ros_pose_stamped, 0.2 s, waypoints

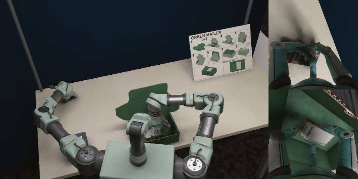R 424 -28 43, 0 0 -100, -39 92 0, 78, tips 0 -46 146, 40 24 147, -41 25 147. L 686 560 15, 59 25 -76, 71 29 65, 9, tips 0 0 147, 16 -9 109, -16 -10 108. Base. Camera -621 -119 1409, 70 13 -70, 14 -99 -4
right_pose: {position: {x: 0.4237, y: -0.0281, z: 0.0434}, orientation: {x: 0.198, y: -0.980, z: 0.000, w: 0.001}}
right_gripper: {position: 0.0781}
right_thumb: {thumb_x: 0.0000, thumb_y: -0.0464, thumb_z: 0.1464}
right_index: {index_x: 0.0404, index_y: 0.0237, index_z: 0.1470}
right_middle: {middle_x: -0.0411, middle_y: 0.0246, middle_z: 0.1469}
left_pose: {position: {x: 0.6856, y: 0.5599, z: 0.0149}, orientation: {x: 0.521, y: 0.782, z: 0.287, w: 0.189}}
left_gripper: {position: 0.0092}
left_thumb: {thumb_x: 0.0000, thumb_y: 0.0004, thumb_z: 0.1466}
left_index: {index_x: 0.0161, index_y: -0.0091, index_z: 0.1086}
left_middle: {middle_x: -0.0162, middle_y: -0.0095, middle_z: 0.1082}
base: {forward: 0.0000, left: 0.0000, turn_left: 0.000}

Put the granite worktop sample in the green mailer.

right_pose: {position: {x: 0.4238, y: -0.0278, z: 0.0843}, orientation: {x: 0.198, y: -0.980, z: 0.000, w: 0.001}}
right_gripper: {position: 0.0974}
right_thumb: {thumb_x: 0.0000, thumb_y: -0.0562, thumb_z: 0.1463}
right_index: {index_x: 0.0492, index_y: 0.0288, index_z: 0.1468}
right_middle: {middle_x: -0.0497, middle_y: 0.0289, middle_z: 0.1466}
left_pose: {position: {x: 0.6680, y: 0.5440, z: 0.0149}, orientation: {x: 0.521, y: 0.782, z: 0.287, w: 0.189}}
left_thumb: {thumb_x: 0.0000, thumb_y: -0.0003, thumb_z: 0.1467}
left_index: {index_x: 0.0167, index_y: -0.0092, index_z: 0.1087}
left_middle: {middle_x: -0.0159, middle_y: -0.0092, middle_z: 0.1082}
base: {forward: 0.0000, left: -0.0001, turn_left: 0.000}
